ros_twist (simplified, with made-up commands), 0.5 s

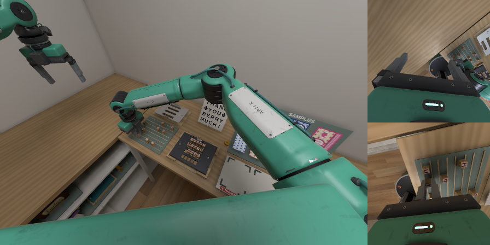R 536 191 36, -1 -1 -100, 81 -59 0, 13. L 644 413 298, 0 0 -100, 0 -100 0, 110. Camera 134 -6 565, 64 -8 -76, -12 -99 0

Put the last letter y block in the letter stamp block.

right_twist: {linear: {x: -0.065, y: -0.130, z: 0.087}, angular: {x: 0.00, y: 0.00, z: 0.00}}
right_gripper: {position: 0.008}
left_twist: {linear: {x: 0.000, y: 0.000, z: 0.000}, angular: {x: 0.00, y: 0.00, z: 0.00}}
left_gripper: {position: 0.110}
